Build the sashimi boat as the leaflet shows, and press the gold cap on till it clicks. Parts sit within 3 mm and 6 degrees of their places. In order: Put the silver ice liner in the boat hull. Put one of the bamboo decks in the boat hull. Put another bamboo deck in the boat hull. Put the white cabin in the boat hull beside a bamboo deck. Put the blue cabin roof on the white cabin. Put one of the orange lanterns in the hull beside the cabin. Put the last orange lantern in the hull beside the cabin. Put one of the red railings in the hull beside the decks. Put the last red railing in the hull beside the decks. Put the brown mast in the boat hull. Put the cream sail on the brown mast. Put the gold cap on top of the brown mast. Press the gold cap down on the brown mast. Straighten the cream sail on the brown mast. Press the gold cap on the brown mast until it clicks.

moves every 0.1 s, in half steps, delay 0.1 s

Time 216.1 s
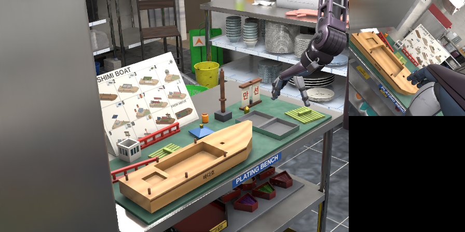C525 R575639558500600500423500564081t513490603i518589604m503590605r489590602l476588586e616556594

hold
Rm500499500
Ri498500500m500484499r500491501l500498501
Ri496500500m500463488r500464495l502480506
Ri496500500m501452468r502446473l505455497
Ri497500500m502463463r502455456l506448474
Rm502483472l504465460
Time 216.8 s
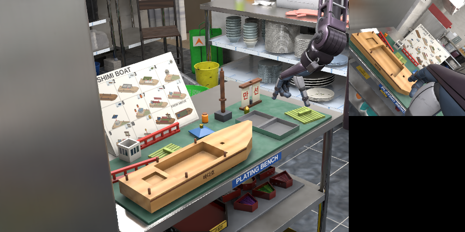C525 R575639558500600500423500564065t513490603i514589604m504546586r490544589l479556590e616556594

Rr501496480
Rm500498494l500499486
Rt500501500i500499500m500500496r500501495l500501495
R501506511t500511501i500489501e494506513
R500516530501500499500t500512501i500487501e482516535
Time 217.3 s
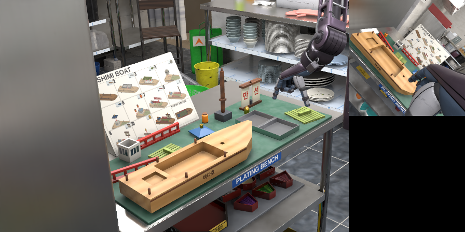C525 R575639559500600500423500564059t513490603i513588604m505536564r492534557l482532551e616556594

R500528554504502496500t500515501i500485501e477524549
R500540575507502495500t500513500i500487500e472534567
R498546589508504494500t500513500i500487500e474540574
R499552596510504492500t500513500i500488500e490526556
R500554599512504489500t500506500i500495500m500500499e508504526
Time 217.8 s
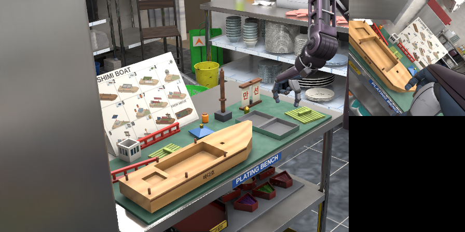C525 R575649577505600505424500565025t513513605i513564605m505537563r492534555l482533550e610564610

R502552599514504491500t501520496i502481496m500500497r500500498l500500498e510502519
R501550598515504489500t500502500i500498500m500499500r500499500l501500500e499516531
R500552599514506488500t500502500i500496500m500500501e489536554
R498554601514506488500t499494502i498507502r500500501l500500501e486544560
R500554602514506488500e489542554
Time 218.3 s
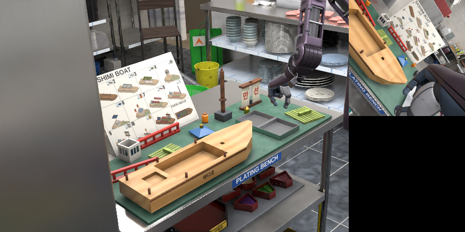C525 R576661599514598514426501568013t513521604i514556605m505536562r492533555l482533550e611567616

R500552599514504488500t500499500
R499552596514504488500
R498552598515504489500e498558562
R500552599515506489500e500560562
R498552601514506488500e507562561
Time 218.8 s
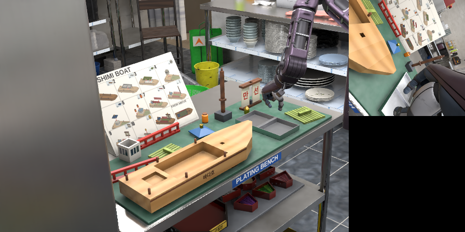C525 R576674624524594524429500571016t513519604i512559606m505537563r492534555l482533550e609578629

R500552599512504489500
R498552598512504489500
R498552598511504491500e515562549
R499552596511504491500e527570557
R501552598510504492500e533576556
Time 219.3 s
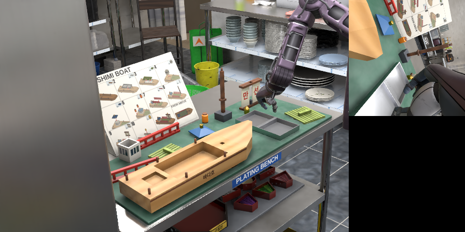C525 R577687649534589531432501573016t513519604i512559606m505537563r492534555l482533550e611592642

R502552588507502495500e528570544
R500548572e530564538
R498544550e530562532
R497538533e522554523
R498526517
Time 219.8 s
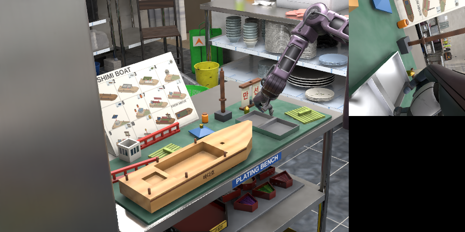C525 R577700668538587533433500574016t513519604i512559606m505537563r492534555l482533550e619611654

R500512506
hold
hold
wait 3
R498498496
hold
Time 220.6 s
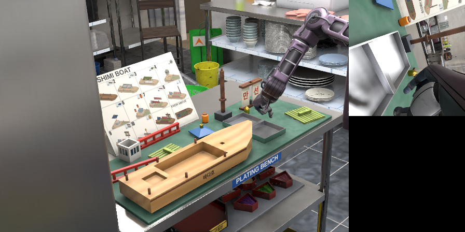C525 R577701669537587533433500574016t513519604i512559606m505537563r492534555l482533550e620613654

hold
hold
R483492492496502504500e503508503
R465486488491502510500e510512507
R451484486485504516500e510512507
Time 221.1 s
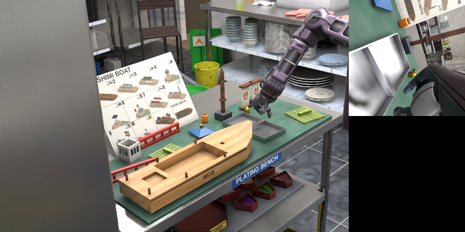C525 R575701668536588532434500575016t513519604i512559606m505537563r492534555l482533550e620613654

R450488484483506522500
R455500487485506519500e504518504
R467512489488504513500e506530505
R483512492495500506500e504526504
Re503516503
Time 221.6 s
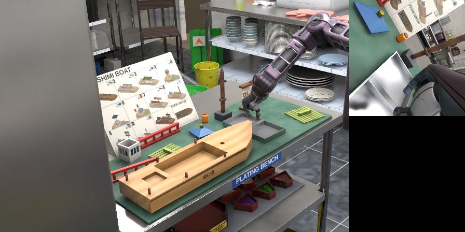C525 R564701665524595519436501577016t513519604i512559606m505537563r492534555l482533550e621619656

hold
hold
hold
R500516500
R500532500
R501540499
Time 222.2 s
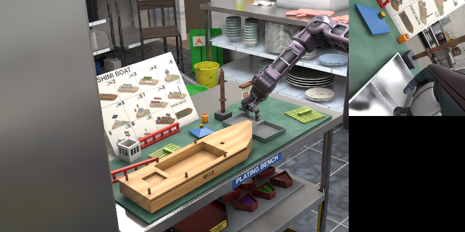C525 R564703665524595520436500577016t513519604i512559606m505537563r492534555l482533550e621622656

R500534497
R500526497
R500520497
hold
hold
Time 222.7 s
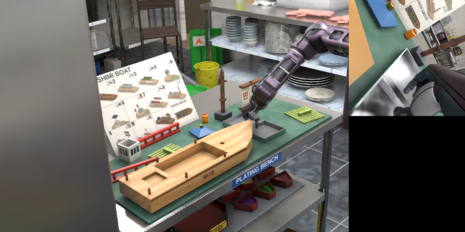C525 R564710665524595520436500577016t513519604i512559606m505537563r492534555l482533550e620626655

hold
Rt500505500i500494500
hold
Rt500505500i501493500
Rt500504500i501493500
Rt500504500i501493500
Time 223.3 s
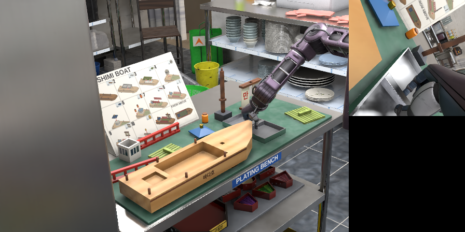C525 R564711665524595520436500577009t513524604i513554606m505537563r492534555l482533550e620626655

R500500497t500504500i501493500
Rt500504500
Rt500503499i501494498
Rt501509497i502488495m500500498r500500498l501500499
Rt502516494i503482492m500500497l501500498
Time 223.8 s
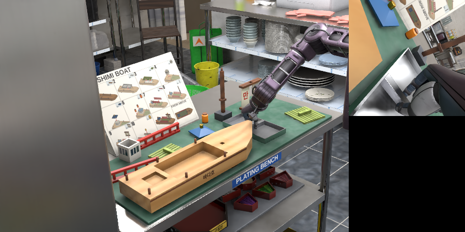C525 R564711665524595520436500577003t513527605i514548607m505537563r492534555l482533550e620626655

Rt502518493i503482492r500500497
Rt502519493i503482492m500500497l501500498
Rm500500497r500500498l501500498
R501498499r500500498
Rm500500497r500500498l500500498
hold
Rm500500498r500500498l500500498
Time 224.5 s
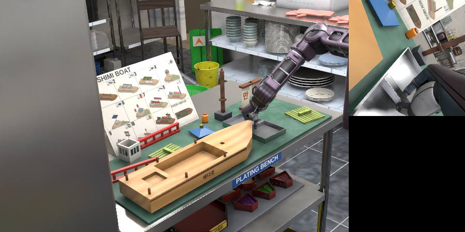C525 R564711665524595520436500577002t513528604i514547606m505537557r492533551l483533546e620626655

R500494497m500500498r500500498
R500476497
R500452497m500500498r500501498l500501499
R497424495501498501500
R494404492500492500500
R485394487500482500500
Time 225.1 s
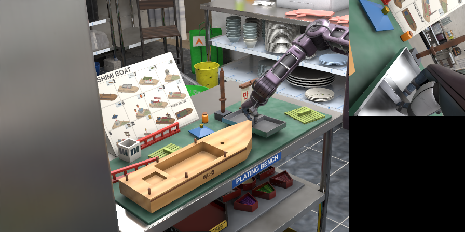C525 R564703665524595520436500577002t513528604i514547606m505537554r492534548l482534544e622622656

R475396477500474500500e518436500
R457416464500466500500e495448490
R442440453500464500500e479462484
R433470445500462500500e464484481
R432490441500462500500e459498480
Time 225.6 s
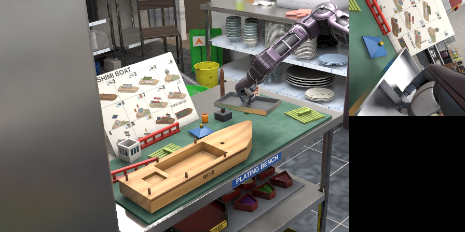C525 R556682660518595525420500561002t513528604i514547606m505537553r492534548l482534544e624609655

R436500440500462500500e459504480
R441502437500460500500e464506481
R447502433500460500500e462506479
R452504430500460500500e466506481
R455504430501460501500t504518493m500501499r500501499l500501499e468504479
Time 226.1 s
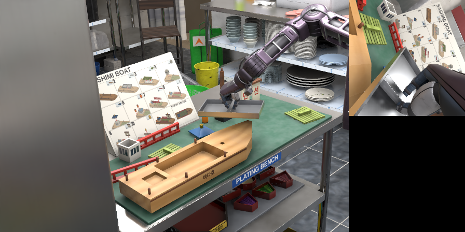C525 R541682646510595529405500532002t513528604i514547606m505537553r492534548l482534544e614609650

R459502429501460501500e472502480
R462502428500462500500e471504479
R466502427500462500500e471506479
R466502427499460501500e472502477
R465502425499460501500e472516480
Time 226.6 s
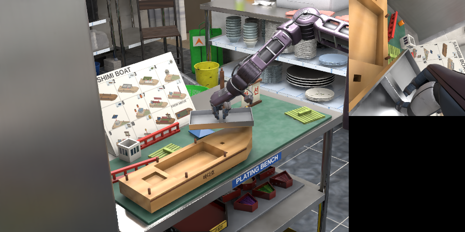C525 R530683629500595532400500499002t514528604i514547606m505538553r492535547l482535543e606610645

R462502426500460500500e472526480
R459504426500462500500e467522473
R458504424500462500500
R455502425500462500500
R451504423500462500500
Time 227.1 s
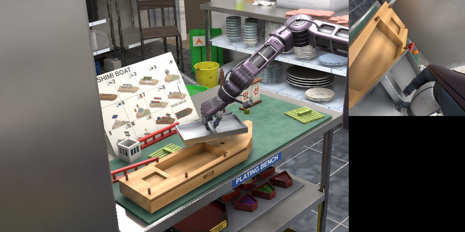C525 R519684610489595529407501464002t514528604i514547606m505538552r492535547l482535543e596614636

R446504422499462501500e461530454
R445504424499464501500t501517494r499501500e462542452
R448508432501468501500e464556454
R460520448501476501500e472562459
R475534464501482501500e487564472
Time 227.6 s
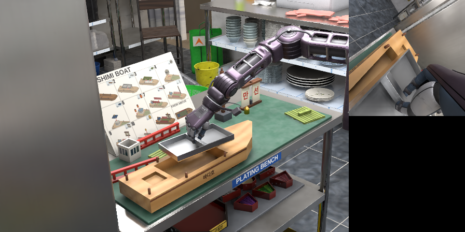C525 R507686594482595525420500440002t514528604i514547606m505538552r491536547l482535543e589621627

R491538484500488500500e495560485
R498532496e503548494
R501518499e504530498
R501506499e503512500
Re500502500
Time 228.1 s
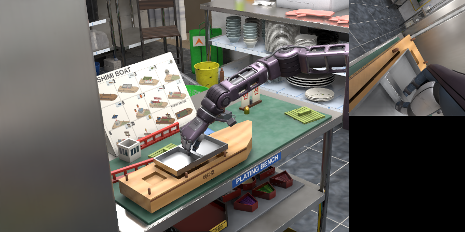C525 R504694589480595523425501433002t514528604i514547606m505538552r491536547l482535543e587634623

hold
hold
hold
hold
R503498500
